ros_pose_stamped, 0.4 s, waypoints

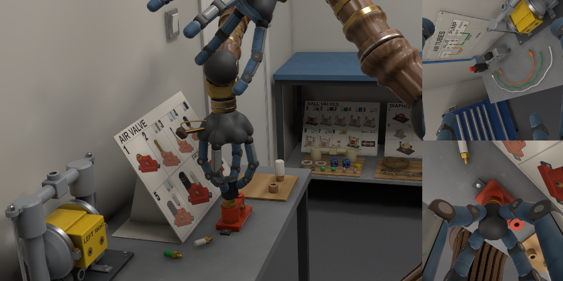R 621 193 123, 0 0 -100, -35 -94 0, 36, tips 0 -26 179, 27 0 179, 0 29 179, -29 0 178. L 647 462 506, 74 28 -61, 2 -92 -40, 195, tips 0 110 179, 110 0 179, 0 -110 179, -110 0 179. Camera 549 1585 705, 7 -94 -32, -100 -5 -7
right_pose: {position: {x: 0.6206, y: 0.1930, z: 0.1228}, orientation: {x: 0.984, y: -0.176, z: 0.002, w: 0.001}}
right_gripper: {position: 0.0361}
right_thumb: {thumb_x: 0.0000, thumb_y: -0.0262, thumb_z: 0.1789}
right_index: {index_x: 0.0272, index_y: -0.0003, index_z: 0.1790}
right_middle: {middle_x: 0.0004, middle_y: 0.0295, middle_z: 0.1788}
right_ring: {ring_x: -0.0286, ring_y: 0.0004, ring_z: 0.1782}
left_pose: {position: {x: 0.6467, y: 0.4617, z: 0.5061}, orientation: {x: -0.895, y: 0.075, z: -0.395, w: 0.191}}
left_gripper: {position: 0.1954}
left_thumb: {thumb_x: 0.0000, thumb_y: 0.1098, thumb_z: 0.1788}
left_index: {index_x: 0.1098, index_y: 0.0000, index_z: 0.1788}
left_middle: {middle_x: 0.0000, middle_y: -0.1098, middle_z: 0.1788}
left_ring: {ring_x: -0.1098, ring_y: 0.0000, ring_z: 0.1788}

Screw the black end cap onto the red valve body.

right_pose: {position: {x: 0.6220, y: 0.1940, z: 0.1151}, orientation: {x: 0.984, y: -0.177, z: 0.002, w: 0.001}}
right_gripper: {position: 0.0210}
right_thumb: {thumb_x: 0.0000, thumb_y: -0.0156, thumb_z: 0.1737}
right_index: {index_x: 0.0109, index_y: -0.0008, index_z: 0.1709}
right_middle: {middle_x: 0.0010, middle_y: 0.0125, middle_z: 0.1708}
right_ring: {ring_x: -0.0145, ring_y: -0.0003, ring_z: 0.1713}
left_pose: {position: {x: 0.6467, y: 0.4617, z: 0.5062}, orientation: {x: -0.895, y: 0.075, z: -0.395, w: 0.191}}
left_ring: {ring_x: -0.1099, ring_y: 0.0000, ring_z: 0.1788}
